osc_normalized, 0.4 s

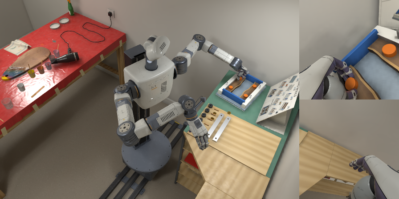R 551 -74 1160, 0 0 -100, 100 0 0, 96, tips 15 -12 123, 21 106 124, 4 106 125, -13 107 122, -28 104 102. L 244 746 901, 1 2 -100, 0 -100 -2, 23, tips 16 -27 124, 24 -65 125, 6 -66 125, -10 -43 56, -22 -41 51. Base. Camera 994 -742 2296, -53 41 -74, 61 80 1

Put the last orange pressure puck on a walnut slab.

[0.000, 0.000, 0.000, 0.000, 0.000, 0.000, -1.00, 0.000, 0.000, 0.000, 0.000, 0.000, 0.000, 0.000, 0.000, 0.000, 0.000, 0.000, 0.000, 0.000, 0.000, 0.000, 0.002, 0.000, 0.003, 0.000, 0.000, 0.000, 0.16, -0.004, 0.131, 0.017, 0.007, -0.097, 0.006, 0.001, -0.103, 0.013, 0.001, 0.008, 0.014, -0.002, 0.006, 0.006, 0.000, 0.000, 0.000]
